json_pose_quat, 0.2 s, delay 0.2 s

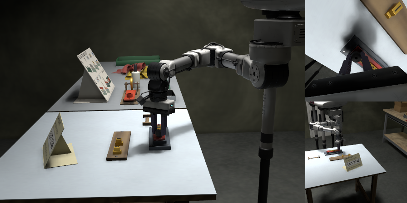R 572 -187 60, 1 0 -100, 59 -81 0, 28. Base. Camera 1022 1054 506, -32 -92 -24, -94 33 -3
{"arm": {"position": [0.572, -0.187, 0.060], "rotation": [0.001, 0.951, 0.309, 0.003], "gripper": 0.028}, "base": [0.000, 0.000, 0.000]}

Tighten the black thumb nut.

{"arm": {"position": [0.571, -0.187, 0.060], "rotation": [0.003, 0.986, -0.168, 0.003], "gripper": 0.000}}
